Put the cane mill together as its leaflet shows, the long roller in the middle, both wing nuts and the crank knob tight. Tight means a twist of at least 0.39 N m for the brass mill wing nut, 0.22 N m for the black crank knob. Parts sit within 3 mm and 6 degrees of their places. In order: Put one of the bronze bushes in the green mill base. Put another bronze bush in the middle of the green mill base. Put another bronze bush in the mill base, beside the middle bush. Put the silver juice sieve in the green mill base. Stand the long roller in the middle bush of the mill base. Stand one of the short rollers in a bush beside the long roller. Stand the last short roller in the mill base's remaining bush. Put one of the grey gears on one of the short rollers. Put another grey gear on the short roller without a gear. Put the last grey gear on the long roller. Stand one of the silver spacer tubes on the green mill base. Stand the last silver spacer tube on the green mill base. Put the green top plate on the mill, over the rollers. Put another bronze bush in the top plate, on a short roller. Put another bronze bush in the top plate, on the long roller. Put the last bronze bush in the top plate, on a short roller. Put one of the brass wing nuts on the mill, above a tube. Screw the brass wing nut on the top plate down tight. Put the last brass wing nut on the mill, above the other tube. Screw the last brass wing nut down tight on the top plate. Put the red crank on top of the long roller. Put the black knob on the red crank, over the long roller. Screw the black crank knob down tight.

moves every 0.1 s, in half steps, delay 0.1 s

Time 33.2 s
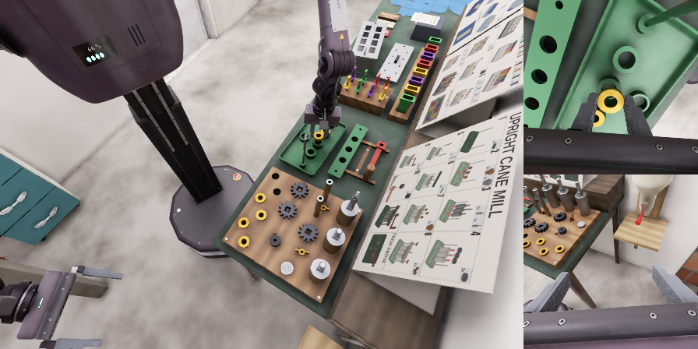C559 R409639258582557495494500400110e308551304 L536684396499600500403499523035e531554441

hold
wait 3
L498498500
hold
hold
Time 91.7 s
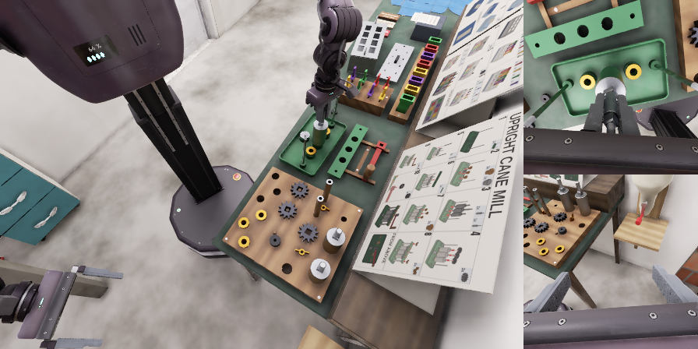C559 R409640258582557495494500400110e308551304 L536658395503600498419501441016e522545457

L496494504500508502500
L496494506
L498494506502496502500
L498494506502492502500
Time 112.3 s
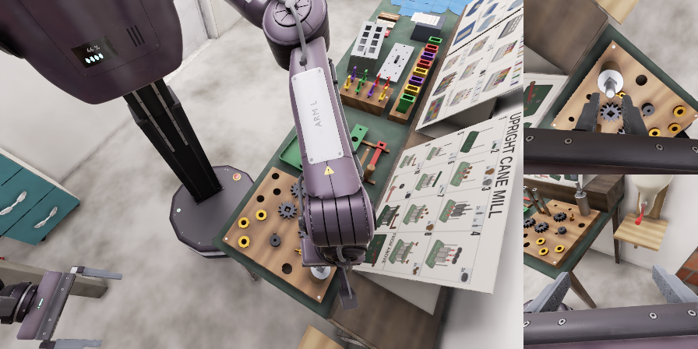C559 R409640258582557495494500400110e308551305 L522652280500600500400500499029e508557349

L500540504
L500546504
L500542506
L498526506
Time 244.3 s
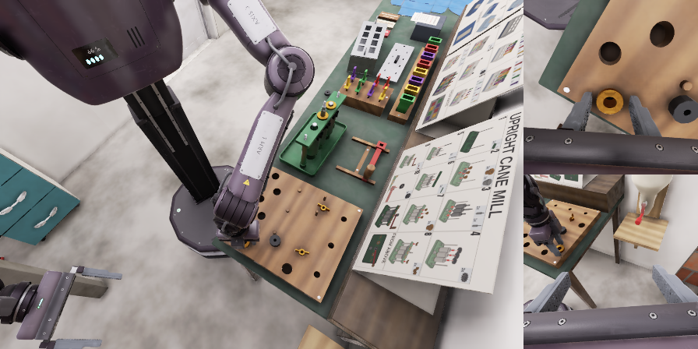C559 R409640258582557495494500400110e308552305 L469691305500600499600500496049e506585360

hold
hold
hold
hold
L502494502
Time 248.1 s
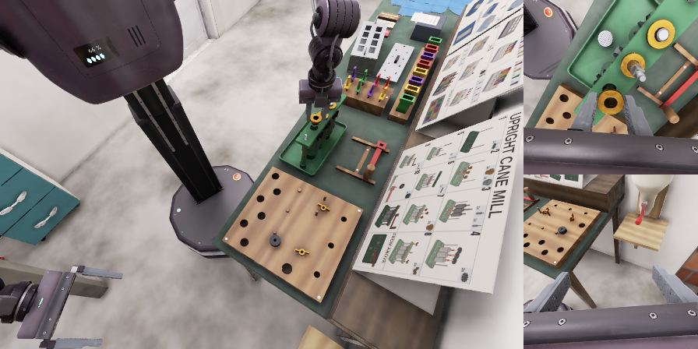C559 R409640258582557495494500400110e308552305 L529648386500600499600500496035e525544452

hold
hold
hold
L498500500
L496502500
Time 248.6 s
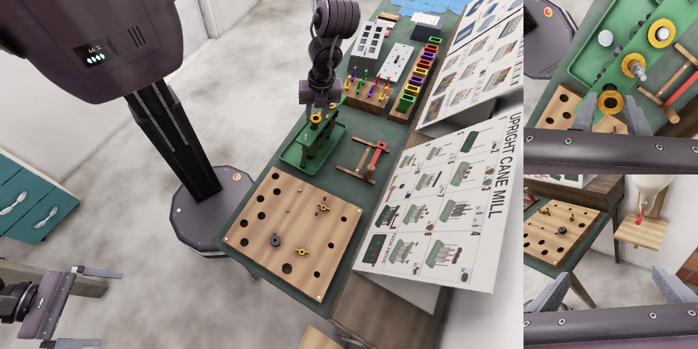C559 R409640258582557495494500400110e308552305 L529648385500600499600500496035e526544451

L496504502
L498508502
L498510502
L498510502
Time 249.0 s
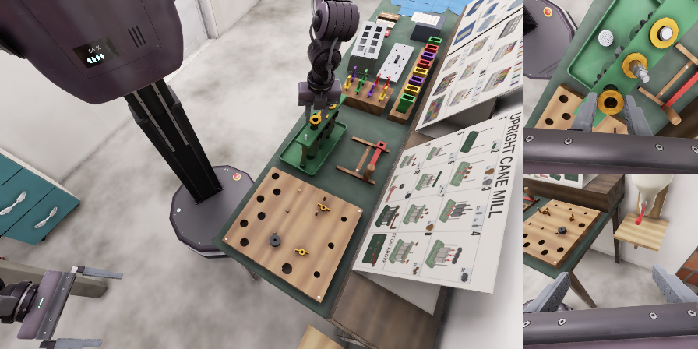C559 R409640258582557495494500400110e308552305 L529650385500600500600500496035e526545451

L498510502
L498510500
L498508500
L498508502
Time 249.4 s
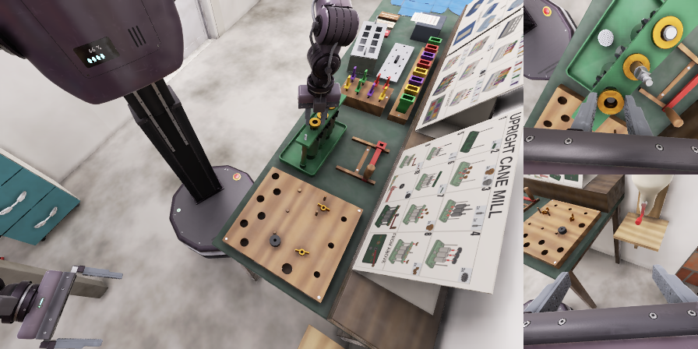C559 R409640258582557495494500400110e308552305 L529652385500600500600500496035e527545450

L498510502
L498510502
L498510500
L498510500
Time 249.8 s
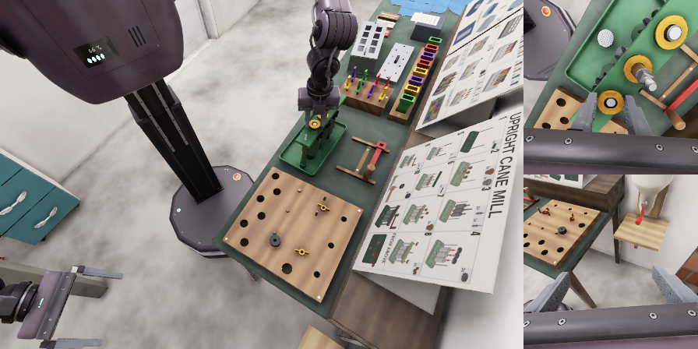C559 R409640258582557495494500400110e308552305 L529655385500600500600500496035e527546449

L498510502
L498508502500500500500
L498506502
L498498502
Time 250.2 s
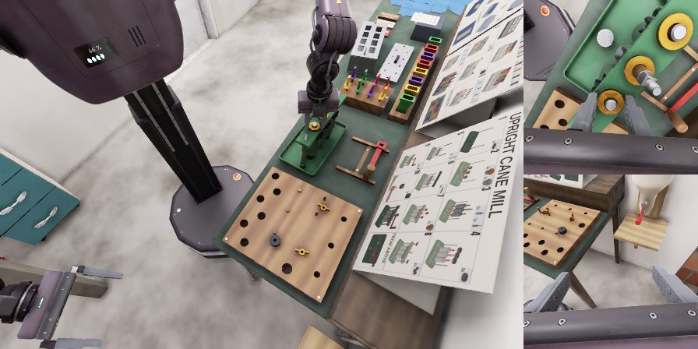C559 R409640258582557495494500400110e308552305 L529656385500600500600500496035e528546448

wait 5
L498498500500500500514
hold
hold
hold
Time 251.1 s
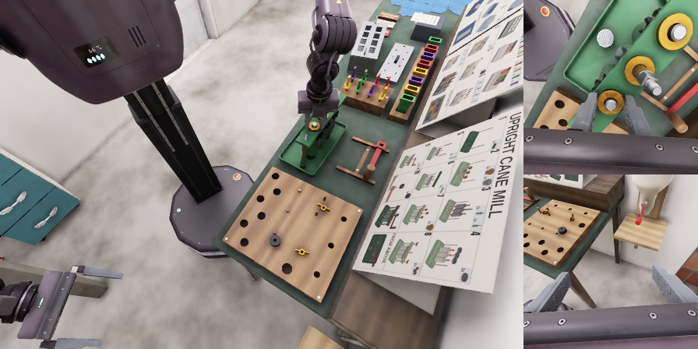C559 R409640258582557495494500400110e308552305 L529656385500600500600500496035e528547448

L498500502
hold
hold
L500488502
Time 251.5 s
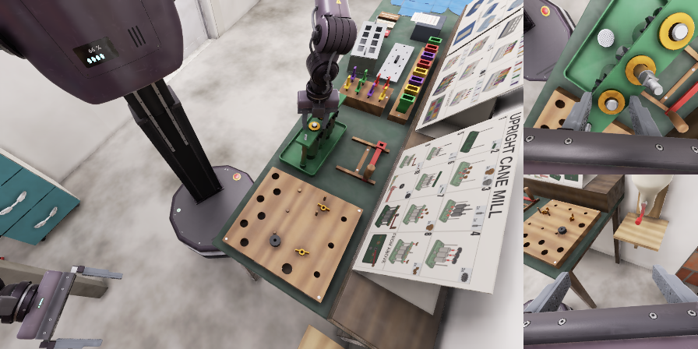C559 R409640258582557495494500400110e308552305 L528656385500600500600500496049e528547448

L500472502
L500456494
L500444482
L504458456500496500500
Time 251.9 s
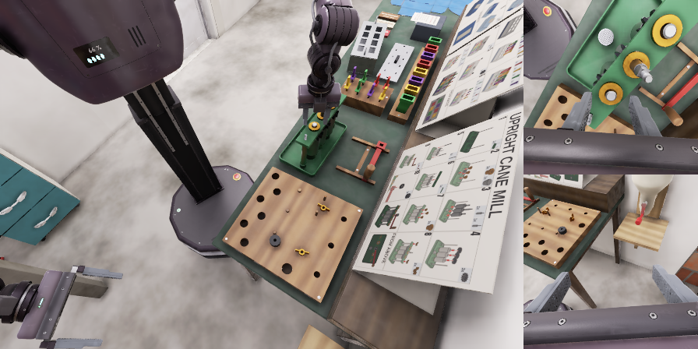C559 R409640258582557495494500400110e308552305 L529648383500600499600500496049e527545450

L510488424500488500500
L512514414502480500500
L508530422502470500500
L504534436500464500500
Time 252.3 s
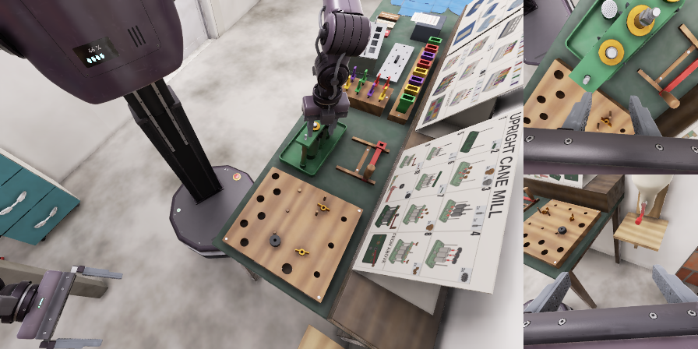C559 R409640258582557495494500400110e308552305 L531649366500600501599500511049e534553434

L502534446498464498500
L502534450498464498500
L502534448500464500500
L502536446500464500500
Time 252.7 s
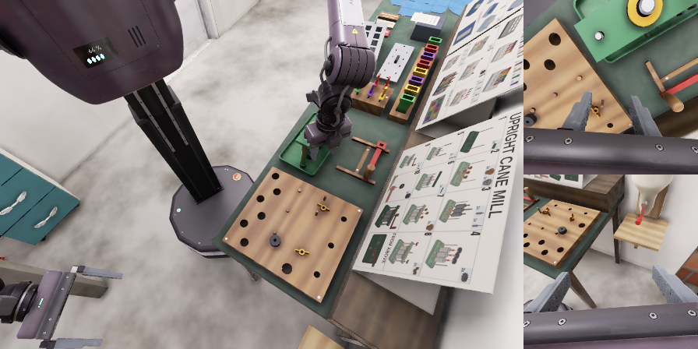C559 R409640258582557495494500400110e308552305 L532657354500600500592500538049e537559422

L502536446500464498500e504522436
L504536446500464498500e500524438
L504532446498464500500
L502534448500464500500
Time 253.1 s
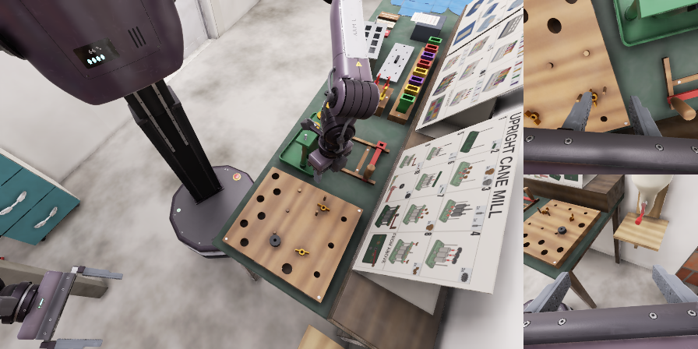C559 R409640258582557495494500400110e308552305 L532665342500600500578500562049e537565409

L502534448500466500500
L502542450498468500500
L504554454498468498500
L502554470500478498500
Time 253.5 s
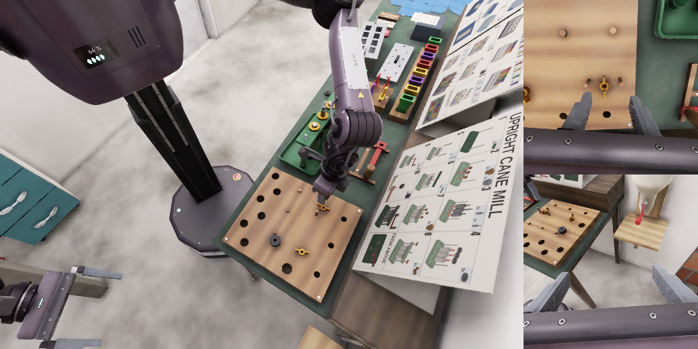C559 R409640258582557495494500400110e308552305 L533675330500600500559500580049e533572396

L500542486500490500500
L500524498
L500508504
hold
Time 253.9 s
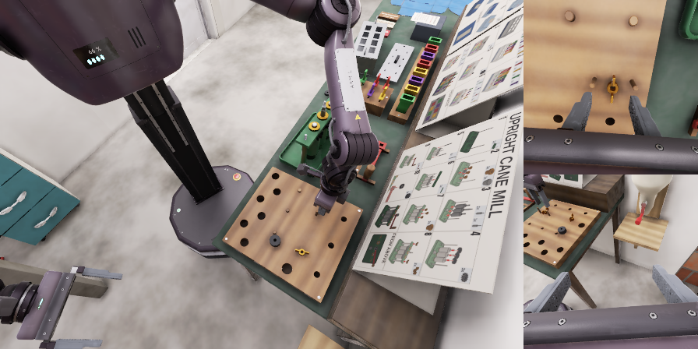C559 R409640258582557495494500400110e308552305 L533682328500600501556500583049e531576393

hold
L500498500500500498474
hold
hold
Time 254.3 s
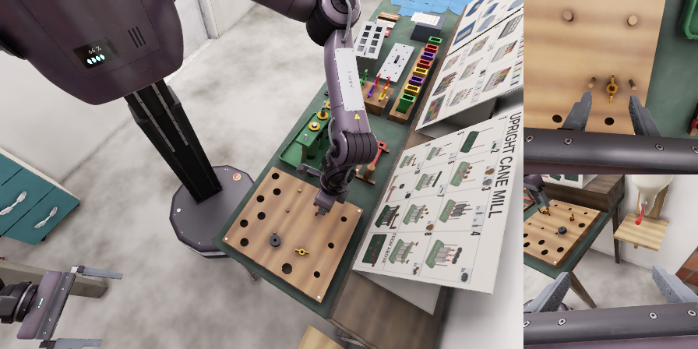C559 R409640258582557495494500400110e308552305 L533682328501600501556499583049e531576392

hold
hold
hold
hold
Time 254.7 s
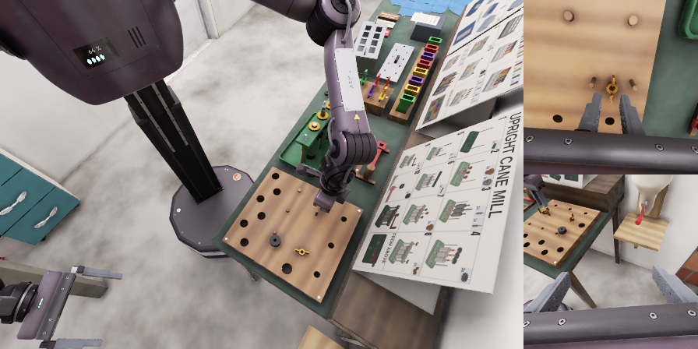C559 R409640258582557495494500400110e308552305 L533682328501600501556499583023e531576393

L498504504
L496512508498502500500
L494524508
L496536506
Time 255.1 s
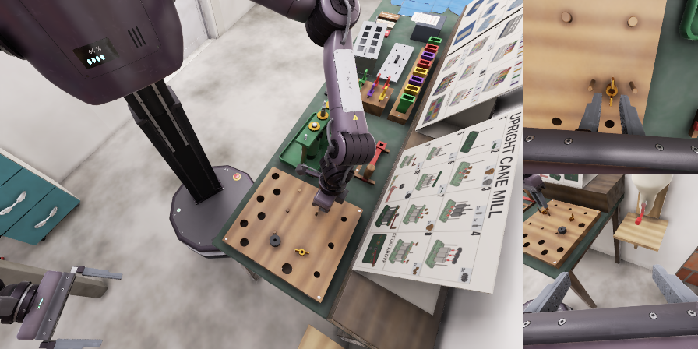C559 R409640258582557495494500400110e308552305 L533685329501600500556500583023e531577393

L498536504
L500524502
L498514502
hold
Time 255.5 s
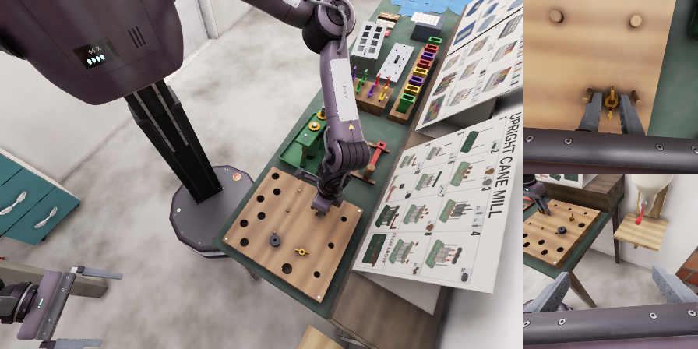C559 R409640258582557495494500400110e308552305 L532690329500600500556500583023e529579391

hold
hold
hold
L500498502500500500485
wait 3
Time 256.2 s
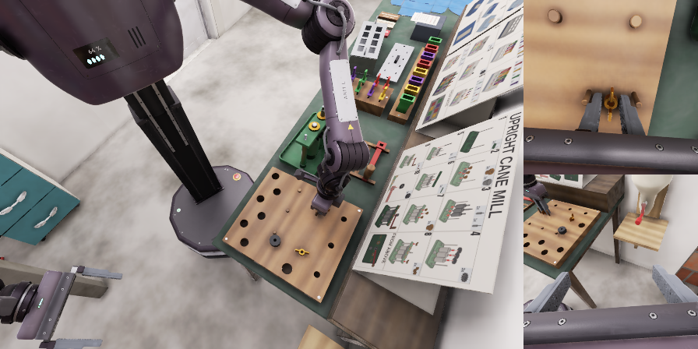C559 R409640258582557495494500400110e308552305 L532691329501600500556500583022e529580391

hold
hold
L500496502
L500482502
L500466502
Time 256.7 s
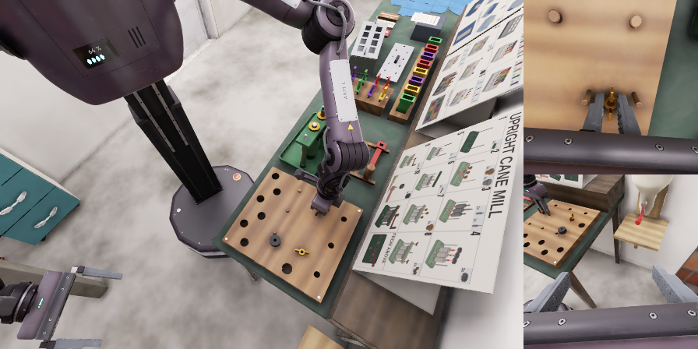C559 R409640258582557495494500400110e308552305 L532690329501600500557500582017e530579392

L502450504500498500500
L502440510500492500500
L506436524500482500500
L510440536500472502500
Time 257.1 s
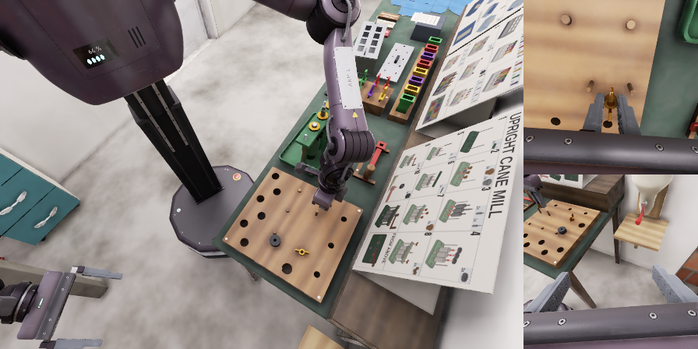C559 R409640258582557495494500400110e308552305 L533679330501600500553500585017e533574398

L512458542500468502500
L512476544500466500500
L512484546500464500500
L512484544500464500500
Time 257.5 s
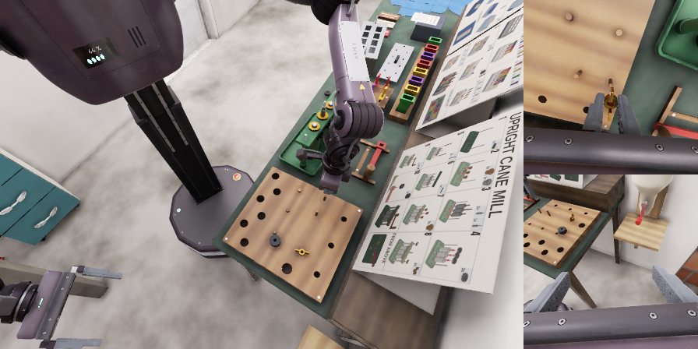C559 R409640258582557495494500400110e308552305 L535671340501600500530500595017e535570408

L512484542500464500500
L510484544500464500500
L510482544500466500500
L512482544500466500500
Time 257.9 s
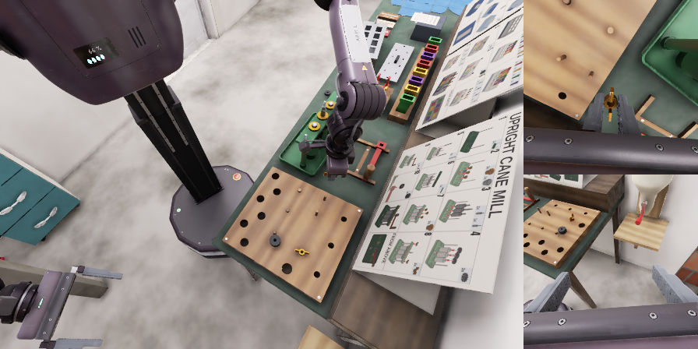C559 R409640258582557495494500400110e308552305 L538667349501600500503500600017e536567417

L512484546500464502500
L512484544500464502500
L512484544500464500500
L510484544500464500500
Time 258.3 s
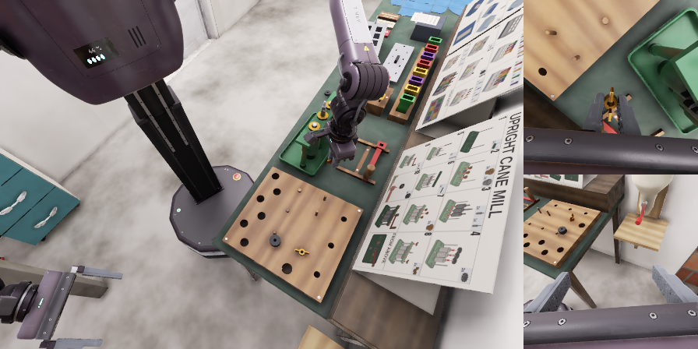C559 R409640258582557495494500400110e308552305 L541664358500600500475500597017e535562426

L512482542500466500500
L512484544502466500500
L510484544502464500500
L510484544500464500500
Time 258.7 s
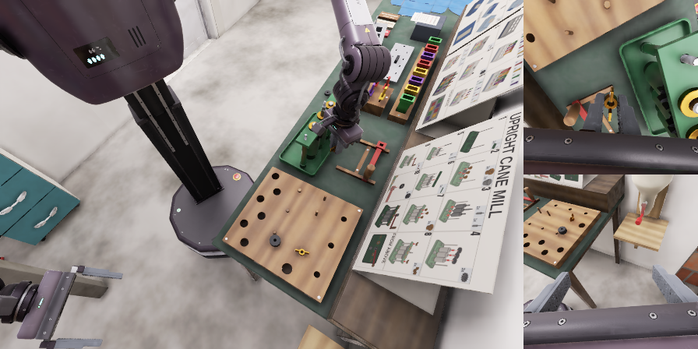C559 R409640258582557495494500400110e308552305 L543660368500600501450500587017e534557434

L512484544500466500500
L512484544500466500500
L510482542500464500500
L512482542500464500500
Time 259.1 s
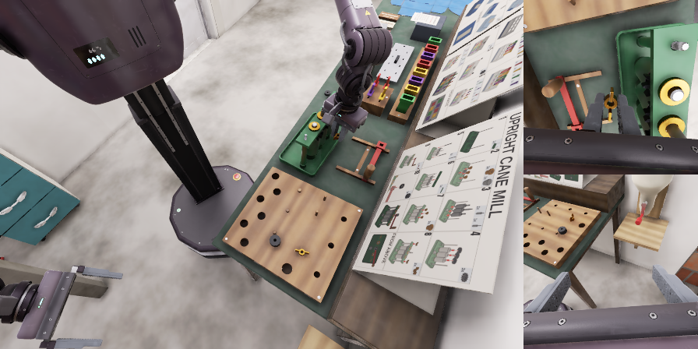C559 R409640258582557495494500400110e308552305 L546657377500600501429500570017e532551441

L512482544500466500500
L512484544500466500500
L510484544500464500500
L510484544500464500500
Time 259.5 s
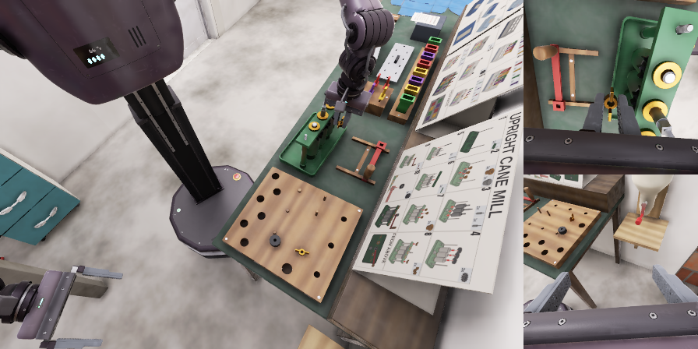C559 R409640258582557495494500400110e308552305 L549653386500600501412500548017e528545447

L510482544500466500500
L510482544500466500500
L512484544500464500500e482484526
L510484546500464500500e480484526
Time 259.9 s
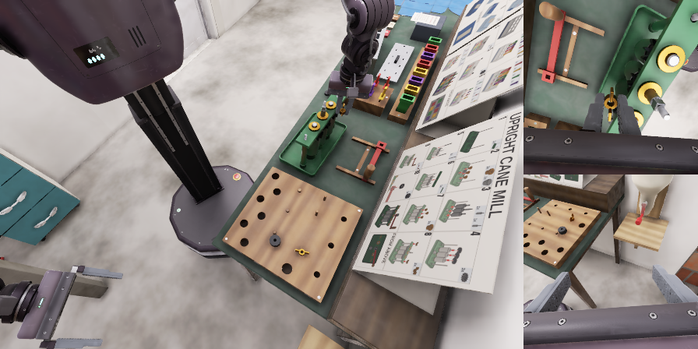C559 R409640258582557495494500400110e308552305 L552650396500600501403500523017e524540453

L510482552500464500500
L506486564500468502500
L500492576500478500500
L492500580500488500500
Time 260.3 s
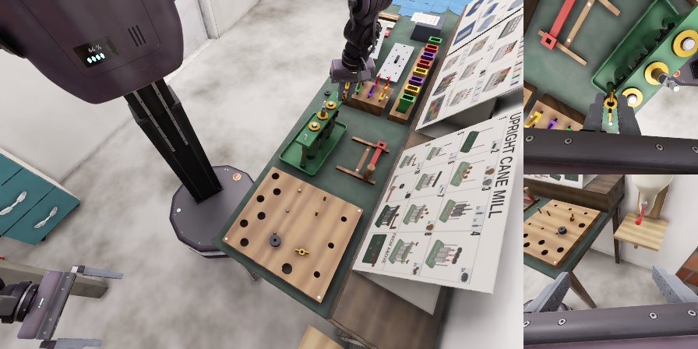C559 R409640258582557495494500400110e308552305 L554647408499600500400499497017e518533459

L492512554
L496520524
L498514506
L500504500500500498500
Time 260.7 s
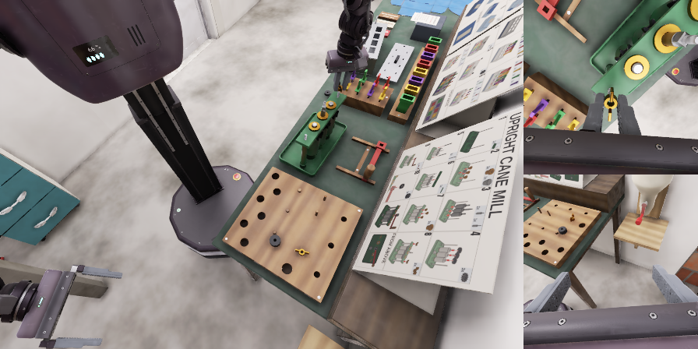C559 R409640259582557495494500400110e308552304 L552649418499600500400499494017e516531460

L498498502
hold
hold
L496502502
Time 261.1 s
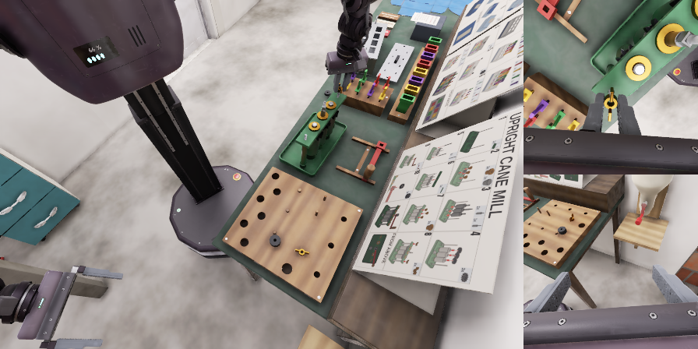C559 R409640258582557495494500400110e308552305 L553650418500600500400500494017e516531460

L496506500
L496508500
L498508500
L498506502
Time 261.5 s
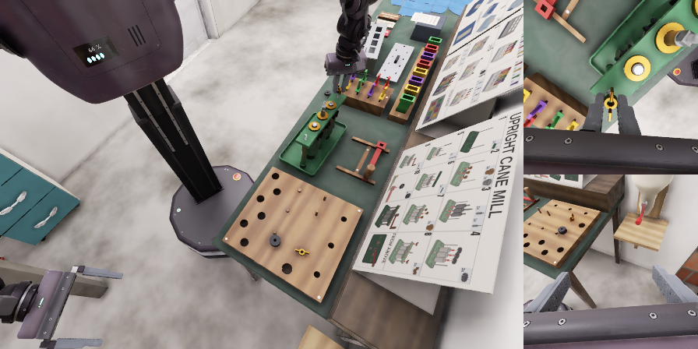C559 R409640258582557495494500400110e308552304 L552651418500600501400500494017e517531460

L498498502
hold
hold
hold
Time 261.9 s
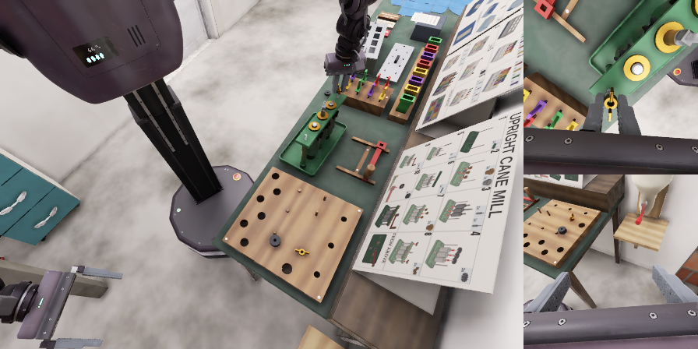C559 R409640258582557495494500400110e308552304 L552651418500600500400500494017e517531460

hold
hold
L500492500
L500488500
hold
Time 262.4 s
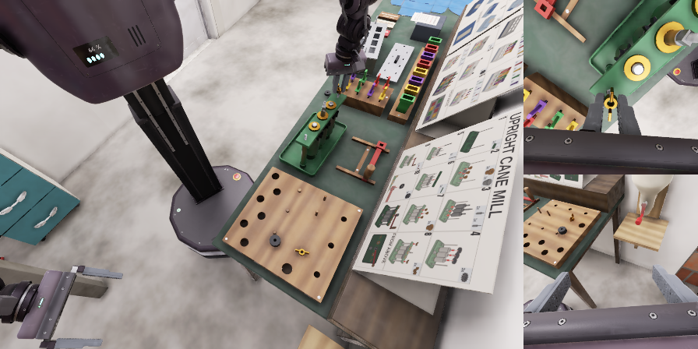C559 R409640258582557495494500400110e308552304 L552650418500600500400500494017e516531460

L498496502
L498498502
hold
hold
L498502500
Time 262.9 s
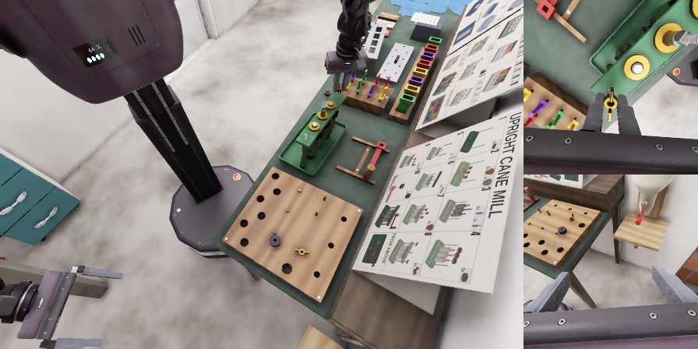C559 R409640258582557495494500400110e308552304 L552650418500600500400500494017e516531460

L500504500
L500506500
L498508500
L498510500
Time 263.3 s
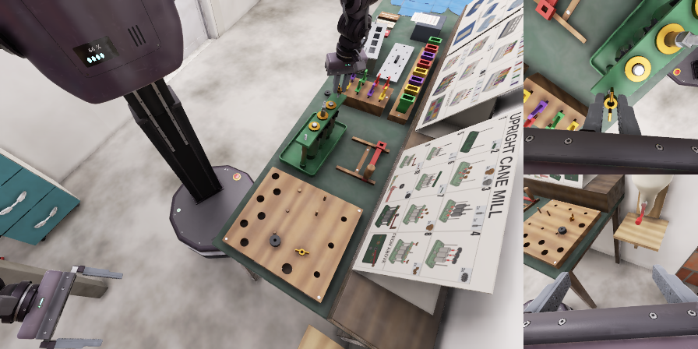C559 R409640258582557495494500400110e308552304 L552651418500600500400500494017e517532460

L498508502
L498508502
L498510502
L498510502
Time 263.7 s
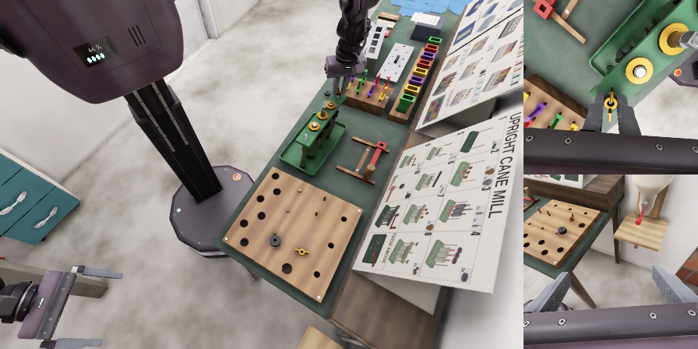C559 R409640258582557495494500400110e308552305 L552654418500600500400500494017e518532459

L498508502
L498508502
L498510502
hold
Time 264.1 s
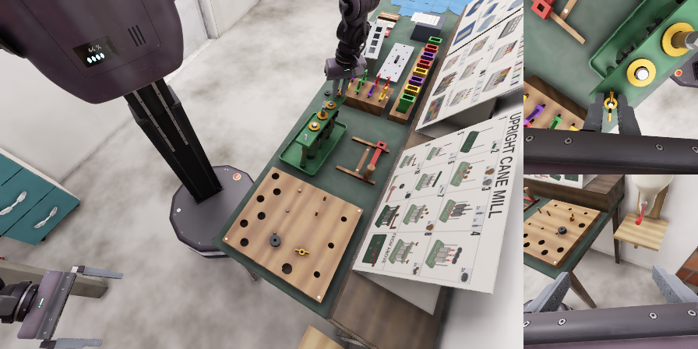C559 R409640258582557495494500400110e308552304 L553655418500600500400500494017e519533458

L498498502
hold
hold
hold
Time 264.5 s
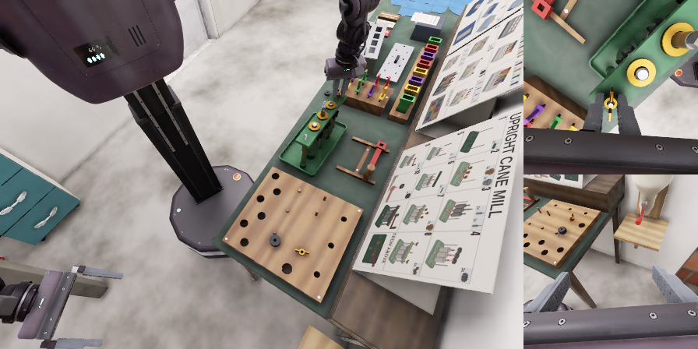C559 R409640258582557495494500400110e308552304 L553655418500600500400500494017e518533459

hold
hold
L498498502500538502500
L498498502500576502500
L498498502500590500500
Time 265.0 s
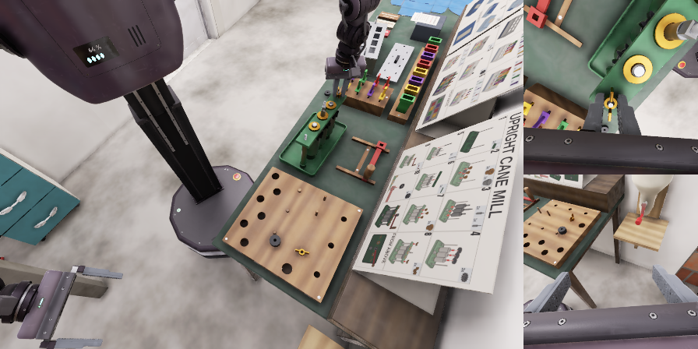C559 R409640258582557495494500400110e308552305 L552655418499600500402499522017e519532458

L498498502500592500500
L498498502500592500500
L498498502500592500500
L498498502500590500500
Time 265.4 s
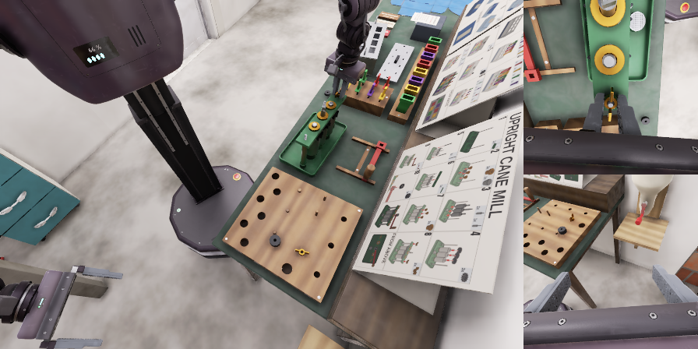C559 R409640258582557495494500400110e308552305 L552655418500600501440499580017e520531456

L498498502500584500500e502500498
L498498502500552500500
L498498502500518500500
hold
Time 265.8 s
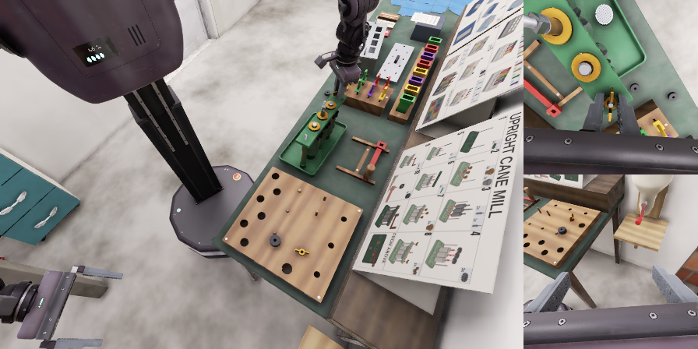C559 R409640258582557495494500400110e308552304 L552655418500600501476499597017e520530456

hold
L498498502500500500532
hold
hold
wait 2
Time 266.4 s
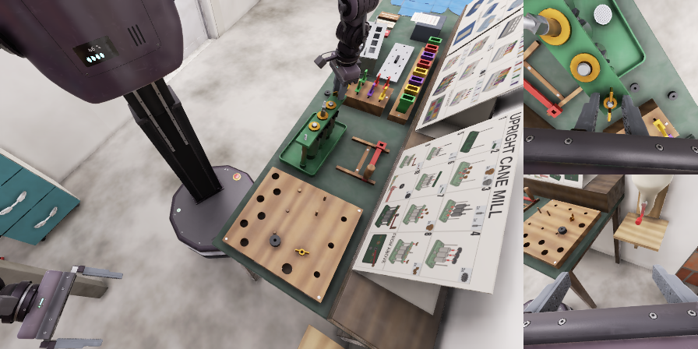C559 R409640258582557495494500400110e308552304 L552655418500600501476499597044e520530456

hold
L500494496
L500482488498500500500
L514480486498494500500
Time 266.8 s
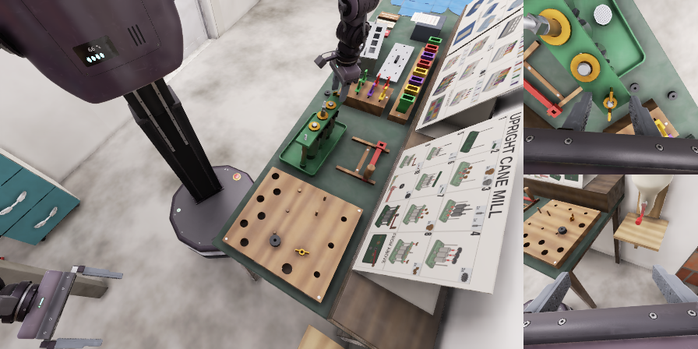C559 R409640258582557495494500400110e308552304 L553654417500600500476500597049e519530457

L538488492500484500500
L546496488500476500500
L534500476500474502500
L512500468500474500500
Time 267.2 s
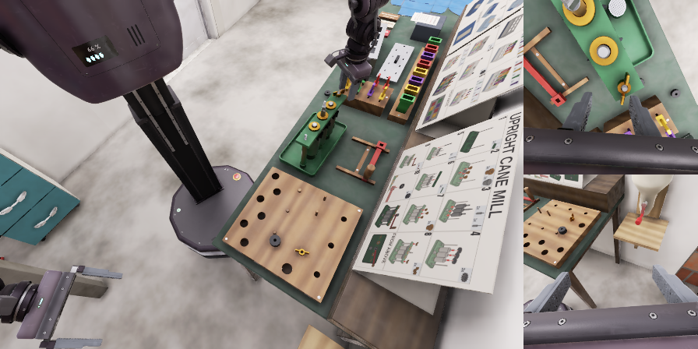C559 R409640258582557495494500400110e308552304 L560652414500600500463500593049e522534454

L490498462498474498500
L470498466498474498500
L456498478500474500500
L454498496500472500500
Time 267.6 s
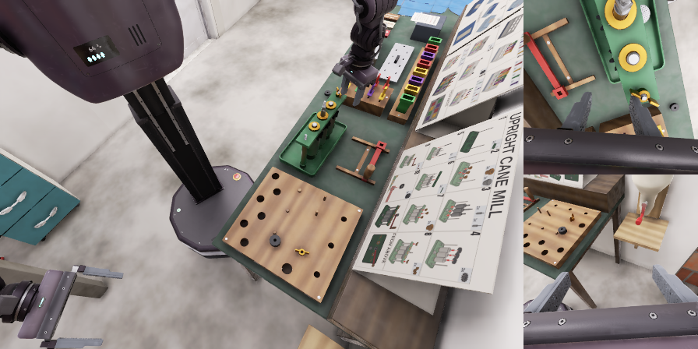C559 R410640258582557495494500400110e308552304 L558652407500600500446500584049e523535454

L464498520500472500500
L482500538500474502500
L500500554500474502500
L522500554500472500500
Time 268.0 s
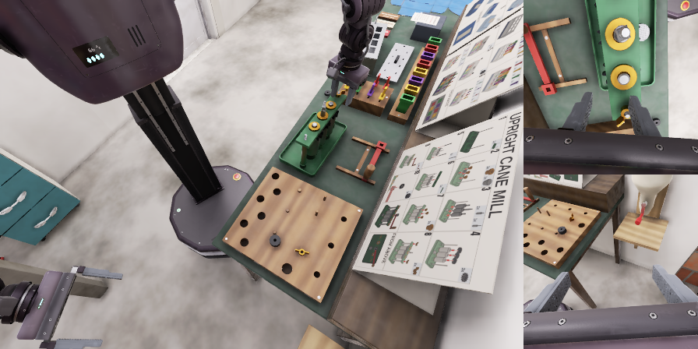C559 R409640258582557495494500400110e308552305 L553652411500600500430500571048e520531456

L538500546500472500500
L546500532502474500500
L544500506500474500500
L532500480500474500500
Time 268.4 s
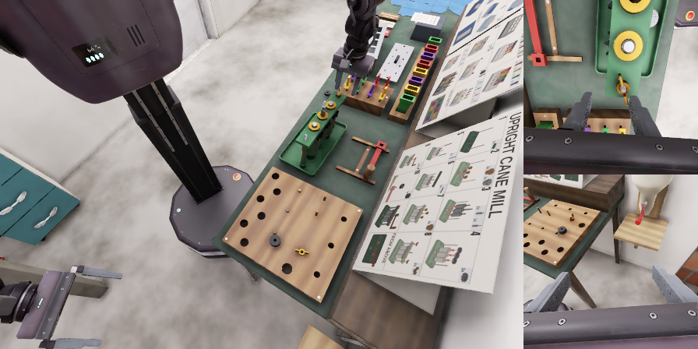C559 R409640258582557495494500400110e308552304 L560652419500600500417500555049e521532456

L516498464500474500500
L498498456500474498500
L478498458500474498500
L464498468498474500500
